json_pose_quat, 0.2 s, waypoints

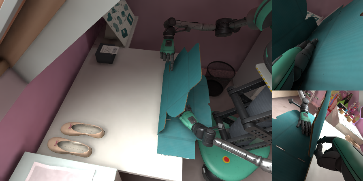R 480 -260 812, -3 19 -98, 20 96 18, 0, tips 33 78 95, 29 110 121, 5 40 64, -10 38 59, -22 38 54. L 426 20 647, 18 -39 -90, -33 84 -43, 29, tips 56 -104 75, 27 -143 97, 4 -153 102, -18 -144 99, -40 -124 84. Base. Camera 691 507 1539, -1 -62 -78, -100 4 -2
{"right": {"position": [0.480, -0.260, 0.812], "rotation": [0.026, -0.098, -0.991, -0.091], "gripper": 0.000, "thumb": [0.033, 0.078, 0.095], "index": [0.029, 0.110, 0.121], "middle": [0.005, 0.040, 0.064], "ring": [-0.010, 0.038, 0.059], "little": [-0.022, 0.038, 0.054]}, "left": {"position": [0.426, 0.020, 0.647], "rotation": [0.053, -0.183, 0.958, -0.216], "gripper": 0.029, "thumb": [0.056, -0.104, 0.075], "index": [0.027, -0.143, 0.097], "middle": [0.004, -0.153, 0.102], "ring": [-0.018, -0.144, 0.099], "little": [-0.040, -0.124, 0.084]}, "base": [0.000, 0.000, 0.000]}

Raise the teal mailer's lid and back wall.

{"right": {"position": [0.498, -0.246, 0.811], "rotation": [0.027, -0.079, -0.992, -0.090], "index": [0.029, 0.109, 0.121], "little": [-0.022, 0.037, 0.055]}, "left": {"position": [0.427, 0.036, 0.631], "rotation": [0.042, -0.203, 0.961, -0.182], "gripper": 0.014, "thumb": [0.055, -0.104, 0.075], "index": [0.027, -0.136, 0.105], "middle": [0.004, -0.141, 0.114], "ring": [-0.017, -0.139, 0.105]}, "base": [-0.005, 0.004, -0.035]}
